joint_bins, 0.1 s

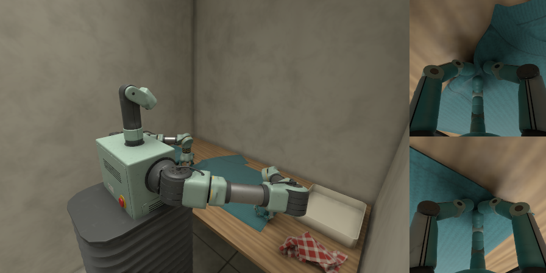R joints 82 50 -101 92 -122 87 19, 512 -313 814, 0 0 -100, -100 0 0, 6, tips 0 -15 140, 8 4 138, -7 4 138. L joints 63 46 -71 92 -143 109 8, 514 293 813, 0 0 -100, 100 -1 0, 14, tips 0 18 142, 12 -7 140, -12 -7 140. Torso joints 355. Base. Camera -254 -624 1531, 67 65 -36, 70 -71 2

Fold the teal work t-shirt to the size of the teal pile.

128 128 128 128 128 128 128 33 128 124 130 133 131 130 123 131 131 128 128 128 128 128 128 128 43 128 132 129 132 125 130 124 125 130 128 128 128 128
